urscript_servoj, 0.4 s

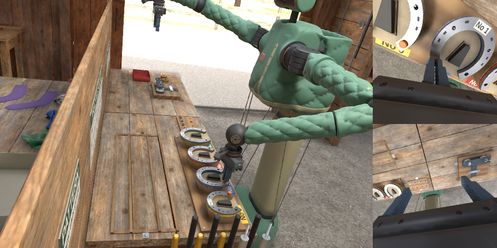R joints 111 51 -95 103 -75 98 -128, 755 -269 1370, 0 0 -100, 0 -100 0, 110. L joints 90 92 -116 117 -103 66 -138, 513 604 943, 0 0 -100, 24 -97 0, 4. Torso joints 827. Base. Camera 977 1530 1664, -24 -86 -44, -97 19 15
servoj([1.9320, 0.8898, -1.6564, 1.7967, -1.3090, 1.7083, -2.2262]) # right
rq_move(0) # right
servoj([1.5623, 1.6024, -2.0231, 2.0451, -1.7978, 1.1582, -2.4039]) # left
rq_move(245) # left
set_torso([0.827])
set_base([0.000, 0.000, 0.0000])

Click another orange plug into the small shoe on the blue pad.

servoj([1.9318, 0.8864, -1.6566, 1.7933, -1.3088, 1.7091, -2.2263]) # right
servoj([1.5467, 1.5908, -2.0328, 2.0314, -1.8040, 1.1342, -2.4016]) # left
rq_move(238) # left
set_base([0.000, 0.000, -0.0003])
